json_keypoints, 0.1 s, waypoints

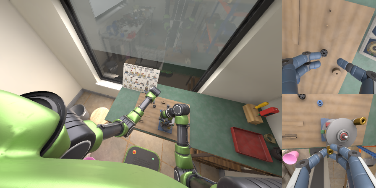R 397 -89 207, 1 -11 -99, 9 -99 11, 2, tips 0 -11 145, 12 11 147, -12 6 146. L 621 54 109, -3 -1 -100, 99 13 -3, 35, tips 0 27 130, 12 -26 131, -12 -26 131. Base. Camera 103 21 947, 54 17 -82, 29 -96 0
{"right": {"points": [395.8, -75.7, 325.9, 396.1, -77.4, 205.4, 398.1, -99.6, 207.8], "thumb": [0.0, -10.8, 145.4], "index": [11.5, 11.4, 147.2], "middle": [-11.5, 6.1, 145.7]}, "left": {"points": [624.6, 54.3, 228.6, 648.7, 57.0, 107.8, 593.7, 50.0, 109.4], "thumb": [0.0, 26.7, 129.8], "index": [11.5, -25.5, 131.1], "middle": [-11.5, -26.1, 131.0]}, "base": [0.0, 0.0, 0.000]}

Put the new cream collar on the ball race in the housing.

{"right": {"points": [405.4, -76.5, 325.9, 403.9, -78.8, 205.5, 394.2, -97.1, 207.8], "thumb": [0.0, 4.4, 138.5], "index": [11.5, -3.2, 141.1], "middle": [-11.5, -0.1, 142.6]}, "left": {"points": [624.6, 54.5, 228.3, 648.6, 57.3, 107.6, 593.8, 50.3, 109.2], "thumb": [0.0, 26.8, 129.7], "index": [11.5, -25.6, 131.0], "middle": [-11.5, -26.2, 130.9]}, "base": [0.2, 0.4, 0.001]}
